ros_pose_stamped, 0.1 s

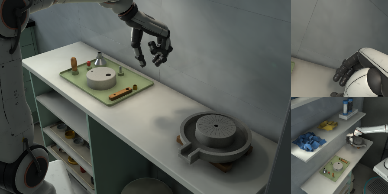R 543 298 211, 0 -1 -100, 100 -6 0, 26, tips 22 42 177, 34 90 178, 9 89 178, -14 57 94, -30 55 85. Camera 92 -652 728, 35 77 -53, 91 -42 0
pose: {position: {x: 0.5431, y: 0.2979, z: 0.2108}, orientation: {x: 0.730, y: 0.684, z: -0.005, w: 0.003}}
gripper: {position: 0.0265}
thumb: {thumb_x: 0.0217, thumb_y: 0.0415, thumb_z: 0.1767}
index: {index_x: 0.0336, index_y: 0.0895, index_z: 0.1780}
middle: {middle_x: 0.0085, middle_y: 0.0891, middle_z: 0.1779}
ring: {ring_x: -0.0142, ring_y: 0.0566, ring_z: 0.0935}
little: {little_x: -0.0304, little_y: 0.0553, little_z: 0.0849}

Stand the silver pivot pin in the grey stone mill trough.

pose: {position: {x: 0.5437, y: 0.3380, z: 0.2009}, orientation: {x: 0.731, y: 0.682, z: 0.000, w: 0.001}}
gripper: {position: 0.0171}
thumb: {thumb_x: 0.0217, thumb_y: 0.0425, thumb_z: 0.1767}
index: {index_x: 0.0336, index_y: 0.0885, index_z: 0.1780}
middle: {middle_x: 0.0085, middle_y: 0.0881, middle_z: 0.1779}
ring: {ring_x: -0.0142, ring_y: 0.0576, ring_z: 0.0935}
little: {little_x: -0.0294, little_y: 0.0553, little_z: 0.0849}
